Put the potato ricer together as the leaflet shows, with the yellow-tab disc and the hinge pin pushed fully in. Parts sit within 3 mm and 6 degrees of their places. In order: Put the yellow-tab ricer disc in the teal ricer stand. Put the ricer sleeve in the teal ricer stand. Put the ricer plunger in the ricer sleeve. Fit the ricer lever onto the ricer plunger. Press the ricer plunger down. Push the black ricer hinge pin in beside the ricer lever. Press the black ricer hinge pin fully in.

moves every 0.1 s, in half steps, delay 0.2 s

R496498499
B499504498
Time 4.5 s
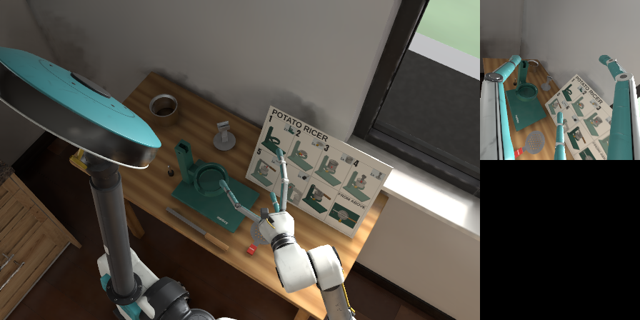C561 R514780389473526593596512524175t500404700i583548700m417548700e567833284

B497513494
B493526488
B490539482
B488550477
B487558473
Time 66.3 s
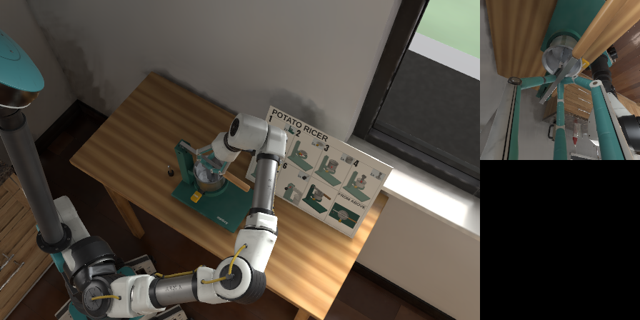C561 R476815419458589518449493414004t500485698i503504698m497504699e502774320

R493494503495500491500
R491494505492500487500
R491494505490500484500
R491496505490500482500
R491496505492498483500
R489496504494498487500
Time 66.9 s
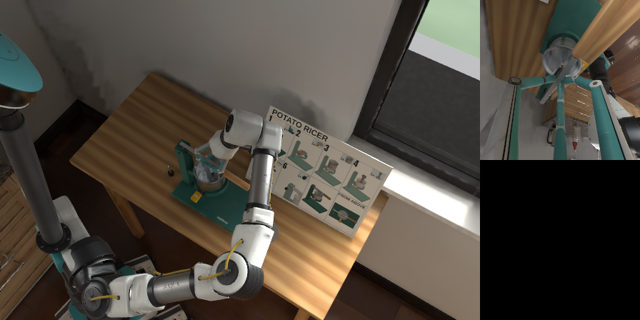C561 R476815419463592515449493414004t500485698i503504698m497504699e500770322

R489498506495500491500
R491502505497500493500
R493502503t500532486m539475473
R494502501t500524491i473483484m528482482
Rt500509498i494495496m507494495
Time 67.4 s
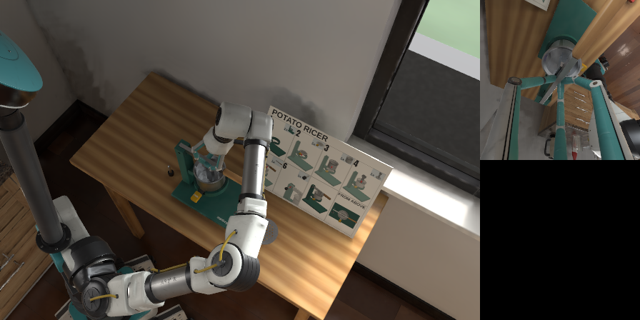C561 R476815420470595510449493414004t500485698i503504698m497504699e498767325

Rt500499501i510503501m490503500
Rt500497502i511504502m489504501
Rt500497502i511503502m489503501
Rt500497502i510503502
Ri510502502m498501500
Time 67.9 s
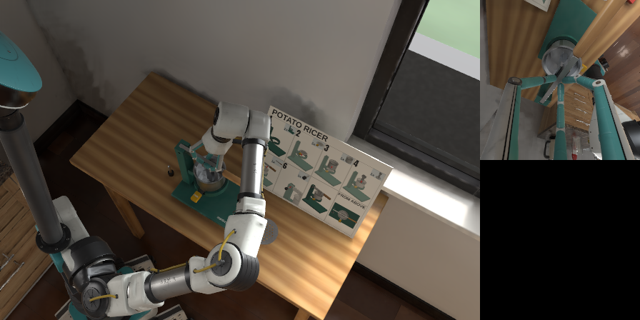C561 R475815420471595510449494414013t500484699i508507698m489507699e497766326

Rt500500499i511502503
R498502500t500501499i511503503m501500500
Ri512503503
Ri512503503
Ri513503504
hold
Ri513503504
R500500500
R500474498i513504504
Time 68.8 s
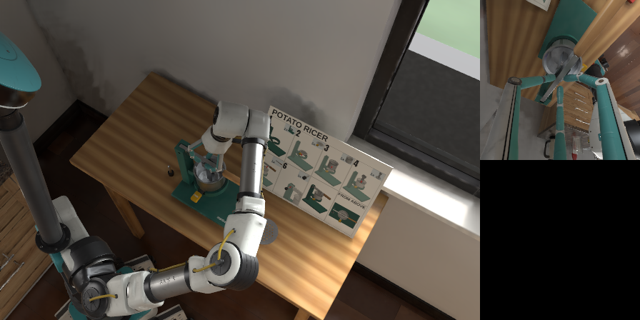C561 R475815420471595510449494414021t500482699i513508698m485509699e497766326

R502442498502496498500t500498500i515505504m498501500
R497408495507480495500i513504503
R487386494514458490500i497500499e474464510
R465384493518438487500i491498497
R444388494521424483500i490497497
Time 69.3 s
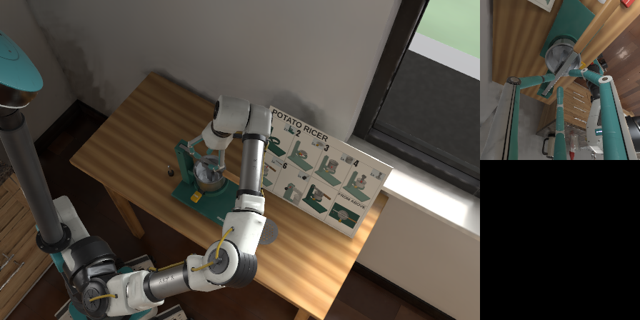C561 R476806420472595511453496412034t500481699i528513702m483510699e496764326

R422398496523418481500
R407408500523416481500
R396420507521416481500i499500500
R389430514519416481500e461466543
R384440521519416481500e458466550
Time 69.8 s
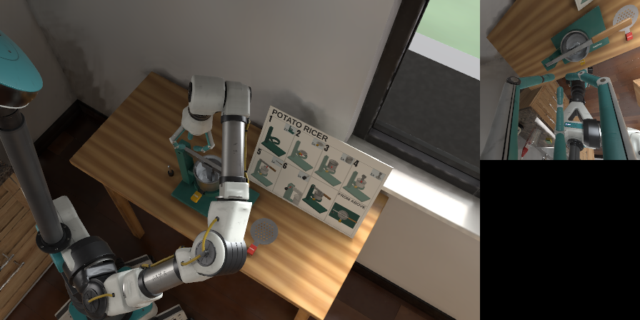C561 R464786419477597512502513401027t500480699i517510699m483510699e490756331

R380448529517416480500e455470556
R379460537517416480500e452472566
R380472545515416480500
R383488555515416480500
R386504562513414480500
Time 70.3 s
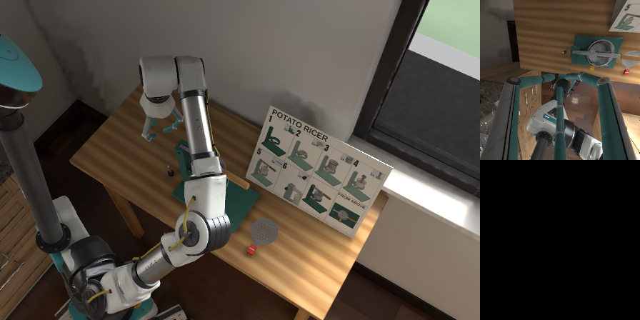C561 R443776424484598513557520420027t500480699i517510699m483510699e481749341

R399528568513414480500
R413550570511414481500
R436576565511414481500e488530569
R457594558511414481500
R477610545509414479500
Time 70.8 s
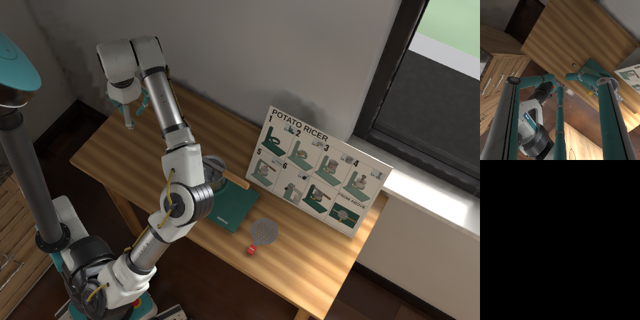C561 R424779437490599513593514466027t500480699i517510699m483510699e472748358

R495616534509414479500
R509622524507414479500
R518622513505414479500
R523622506505414479500e549566511
R527622498503414478500
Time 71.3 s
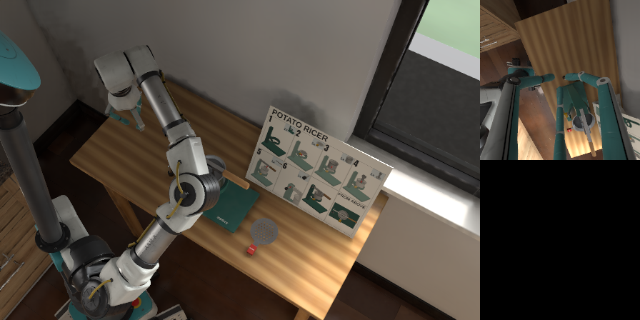C561 R422801445496599515597501523027t500480699i517510699m483510699e475757367

R531620493503414478500
R534620489502414476500
R539618486500414476500
R537618481500414476500
R539616480497414477500
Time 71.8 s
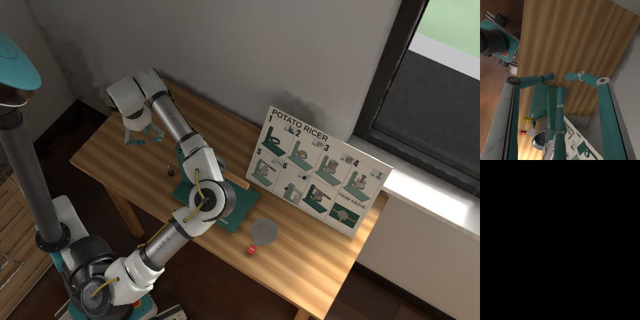C561 R429825444502599516568487572027t500480699i517510699m483510699e484770368

R540614476495416477500e543566482
R536608477495426479500e537558481
R529596482497438481500
R518566487498460488500
R509536495
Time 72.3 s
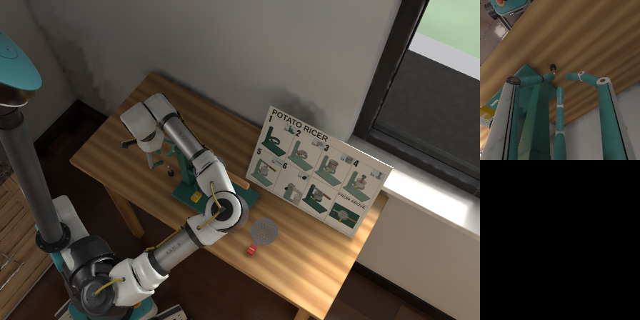C561 R437847440508598517517482597027t500480699i517510699m483510699e493783366

hold
hold
hold
hold
R498518500
R498538500498500500500
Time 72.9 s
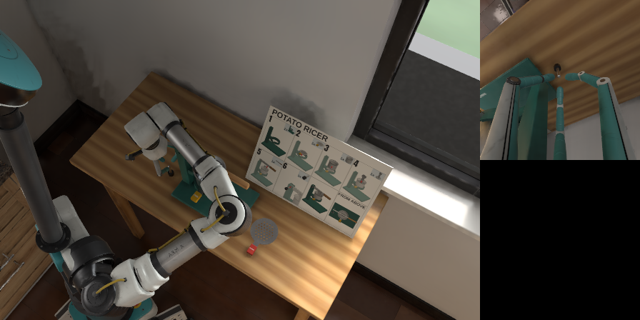C561 R439854439509598517504482598027t500480699i517510699m483510699e495787365

R498550500
R498548502
R498534502
R498524502t500503500i498499500m502498500
Rt500505500i496498500m504497500
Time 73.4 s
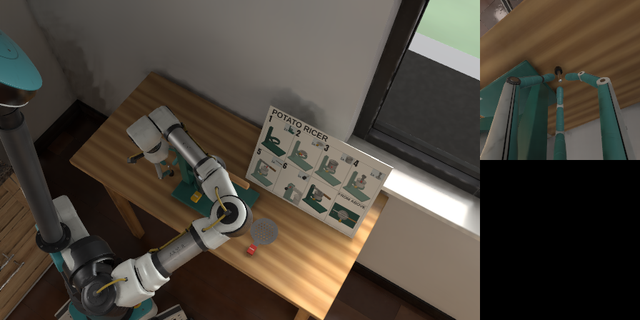C561 R439860439509598517504483598027t500480699i517510699m483510699e496791366

Rt500505500
Rt500505500i496498500m504498500
Rt500503499i497498499m504498499
Rt500511496i486492495m514492495
R498498502t500501500i499499500m502499500
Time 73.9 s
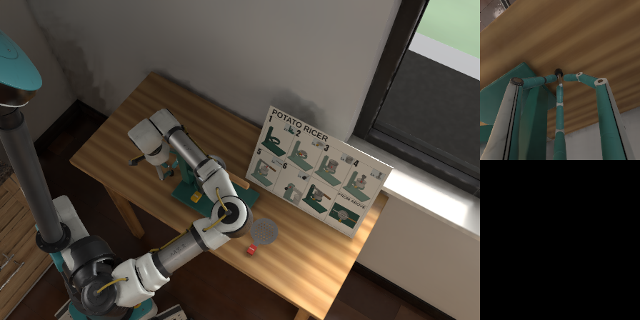C561 R440864439509598517504483598016t500486699i513508699m487507699e496793366

R496496512490500501500t500506498i492495497m508496497
R496496524480500501500t500507498i491495496m509495496
R499498536469500502500i491495497m508495497
R498500542464500501500t500505499i494496498m506497498
R500502542462500500500t500504499i495497498m505497498
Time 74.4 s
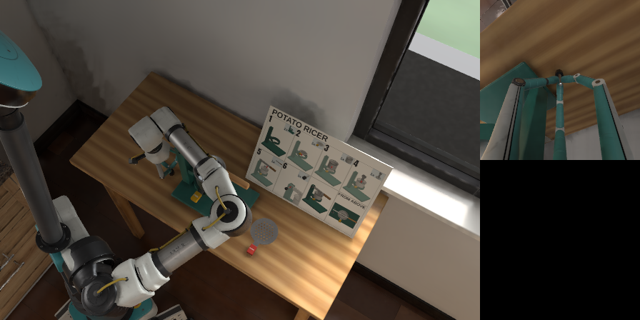C561 R440863440509599513504487599004t500491698i508504698m493504698e495793368

R498506542462500500500t500503500i496497499m504498499
R498512542462500500500t500501500i498498500m502499500
R498518542462500500500t500501500i499499500m501500500
R498520540460500500500t500501500i500499500m499500500
R499522536462500500500t500501500
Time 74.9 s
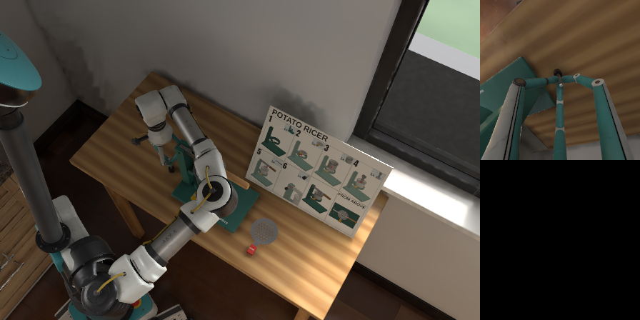C561 R440864447508599488504512599005t500491699i508505699m493504698e484794383

R497516532t500501500i499500500
R498510526486498500500t500499500i499500500m501500500
R498500524t500498500i500501500m501500500
R499496520502500500500t500499500i499500500
R499486506520502503500t500499500i500500499
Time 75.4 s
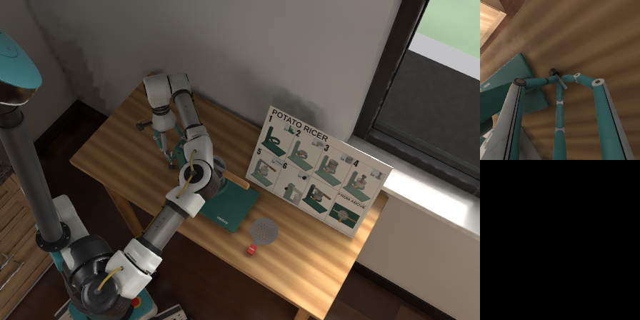C561 R440867452507594466503534594008t500491699i510506699m491505699e472799395

R500478484540502506500t500496500i503502500m497502500
R502480462555504510500t500490500i510506500m490506500
R503490450559504513500t500485500i514508500m485509500
R500498458545504511500i510506500m489507500
hold
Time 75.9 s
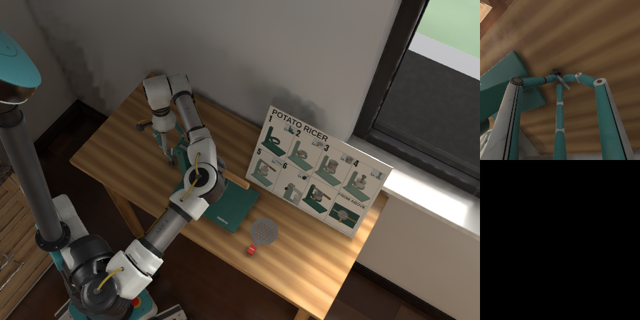C561 R440866454505598480503520598018t500484699i514508699m487507699e479797389

hold
R494498499
hold
hold
R497504520500496500500e493500509
